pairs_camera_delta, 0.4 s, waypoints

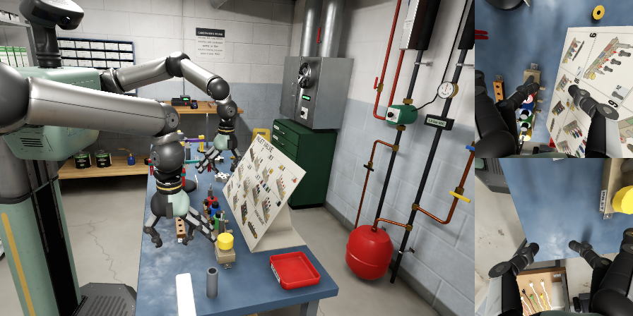R -167 212 692, -4 94 34, 98 -3 19, 49, tips 0 -34 144, 23 103 129, 0 32 146, -23 103 129. L -50 43 1058, -5 93 35, 93 -8 36, 47, tips 0 33 144, 23 -102 129, 0 -31 146, -23 -102 129. Base. Camera 564, 5 -94 -35

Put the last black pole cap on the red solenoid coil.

R: position x=+0 y=+0 z=+0 rotation rx=-0.1 ry=+0.0 rz=+0.0 grip=+1 thumb thumb_x=+0 thumb_y=+0 thumb_z=+0 index index_x=+0 index_y=+0 index_z=+0 middle middle_x=+0 middle_y=+0 middle_z=+0 ring ring_x=+0 ring_y=-1 ring_z=+0 | L: position x=+6 y=-99 z=-17 rotation rx=+0.0 ry=+0.0 rz=-0.1 grip=+1 thumb thumb_x=+0 thumb_y=+0 thumb_z=+0 index index_x=+0 index_y=+0 index_z=+0 middle middle_x=+0 middle_y=+0 middle_z=+0 ring ring_x=+0 ring_y=+0 ring_z=+0 | base forward=+0 left=+0 turn_left=+0.0
